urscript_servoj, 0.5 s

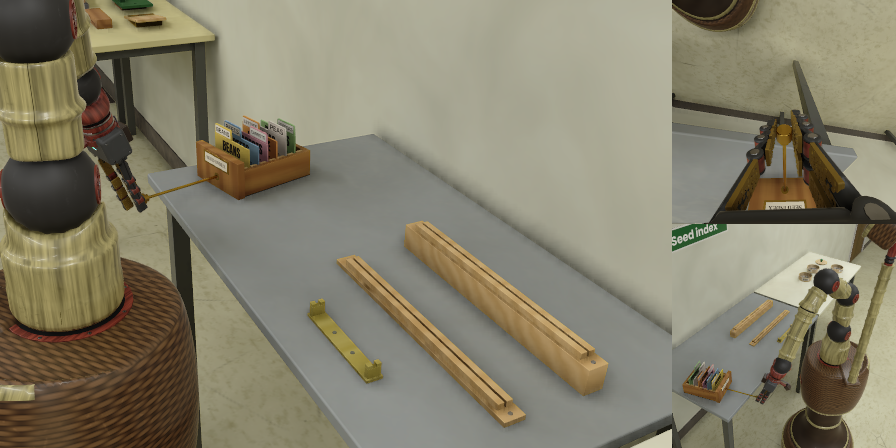R joints -39 1 45 107 -46 23 100, 447 235 32, 32 -11 -94, 32 95 0, 21. Torso joints 212. Base. Camera -656 -765 775, 79 39 -48, 46 -89 4
servoj([-0.6749, 0.0172, 0.7778, 1.8706, -0.8060, 0.4013, 1.7401])
rq_move(215)
set_torso([0.212])
set_base([0.000, 0.000, 0.0000])

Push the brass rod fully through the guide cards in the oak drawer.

servoj([-0.6536, 0.0337, 0.7600, 1.8692, -0.7840, 0.3922, 1.7012])
rq_move(255)
